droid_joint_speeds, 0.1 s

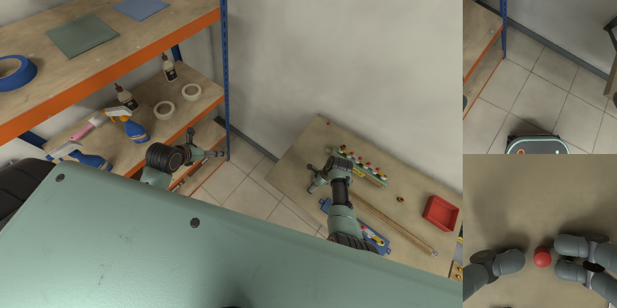R joints 12 6 66 6 -78 22, 469 -291 860, 0 0 -100, 91 -42 0, 22, tips 0 -20 130, 12 19 131, -12 19 131. L joints -28 4 138 12 -72 96, 393 204 1095, 60 -17 -78, -2 -98 20, 126, tips 0 75 145, 12 -74 147, -12 -74 147. Torso joints 945. Base. Camera 113 18 1687, 44 13 -89, 29 -96 0

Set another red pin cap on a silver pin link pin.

[0.00, 0.00, 0.00, 0.00, 0.00, 0.00, 0.91, 0.000, 0.010, 0.000, 0.000, 0.000, 0.000, 0.000, -0.010, 0.000, 0.00, 0.00, 0.00, 0.00, 0.00, 0.00, 0.00, 0.000, 0.000, 0.000, 0.000, 0.000, 0.000, 0.000, 0.000, 0.000, 0.000, 0.000, 0.000, 0.00]
